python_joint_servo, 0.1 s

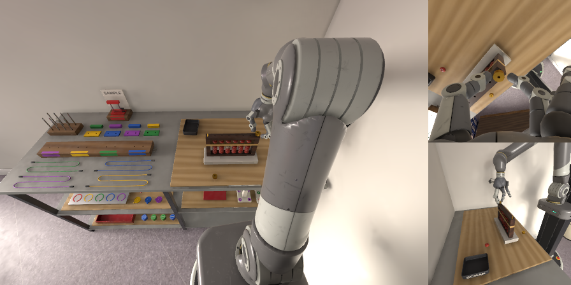R joints 4 15 -16 107 -15 70 107, 528 -146 215, 0 0 -100, -85 -53 0, 33, tips 0 -30 176, 30 124 157, 0 27 178, -30 123 159. Torso joints 757. Base. Camera 17 145 773, 65 -10 -76, -15 -99 0
arm.servo_j([0.062, 0.256, -0.280, 1.859, -0.254, 1.222, 1.876])
arm.gripper.move(0.033)
arm.move_thumb(0.000, -0.030, 0.176)
arm.move_index(0.030, 0.124, 0.157)
arm.move_middle(0.000, 0.027, 0.178)
arm.move_ring(-0.030, 0.123, 0.159)
torso.move(0.757)
base.move(0.000, 0.000, 0.000)

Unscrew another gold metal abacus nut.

arm.servo_j([0.035, 0.258, -0.309, 1.860, -0.243, 1.221, 2.288])
arm.gripper.move(0.025)
arm.move_thumb(0.000, -0.026, 0.176)
arm.move_middle(0.000, 0.023, 0.178)
arm.move_ring(-0.030, 0.125, 0.156)
